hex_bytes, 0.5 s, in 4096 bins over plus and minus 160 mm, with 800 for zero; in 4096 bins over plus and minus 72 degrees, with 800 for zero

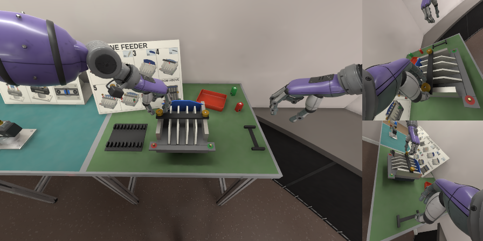R 311 306 284, 0 100 0, -76 0 66, 35, tips 15 21 125, 24 72 125, 6 72 125, -10 40 66. L -78 345 341, 0 100 0, -89 0 -45, 29, tips 15 -24 125, 24 -68 126, 6 -69 125, -10 -40 66. Base. Head 0 50. Camera 502, 0 76 64, 100 0 0

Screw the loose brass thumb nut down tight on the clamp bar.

8008008008008008009FD80080080080080080080080080080080080080C8058007F38043A7B29800800800800800800800800800800800800800800800800800
